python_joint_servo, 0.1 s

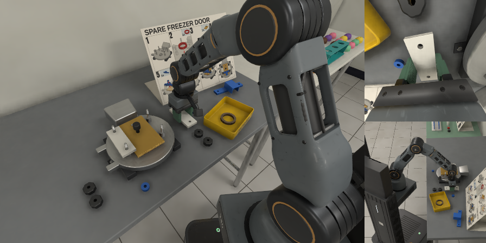R joints 65 31 104 0 45 -8, 253 -415 32, 1 -1 -100, 84 54 0, 43. Torso joints 456. Base. Camera 311 108 529, -8 -70 -71, -100 9 2
arm.servo_j([1.136, 0.536, 1.813, 0.003, 0.784, -0.142])
arm.gripper.move(0.043)
torso.move(0.456)
base.move(0.000, 0.000, 0.000)

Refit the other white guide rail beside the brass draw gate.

arm.servo_j([1.083, 0.461, 1.811, 0.002, 0.864, -0.088])
arm.gripper.move(0.033)
